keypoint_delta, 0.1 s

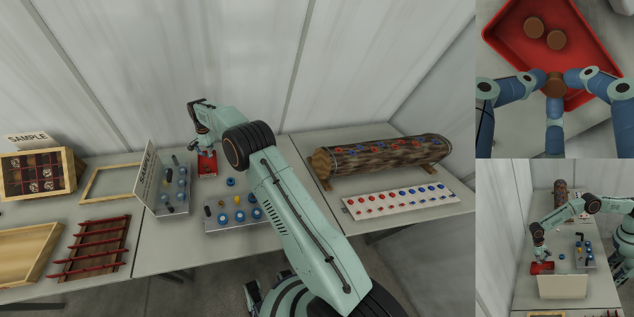R -152 618 566, 0 100 -2, -48 1 88, 19, tips 0 -17 146, 15 9 146, -15 9 146. Base. Camera 1519, 0 76 66, 100 0 0

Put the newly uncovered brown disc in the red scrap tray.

R498500503493501516508500490t500507497i493495497m507496496 B500500500
